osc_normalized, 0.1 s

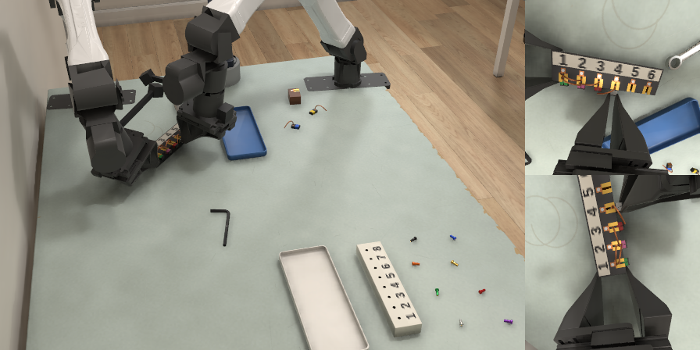R 352 -161 16, -31 23 -92, 56 83 2, 40. L 298 -84 27, -11 -14 -98, -81 58 1, 9. Camera 1439 -38 731, -81 8 -58, 11 99 -2

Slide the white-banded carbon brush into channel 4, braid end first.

[0.000, 0.000, 0.000, -0.003, 0.002, 0.005, 0.05, -0.006, -0.006, -0.001, 0.005, -0.002, 0.009, 0.89]
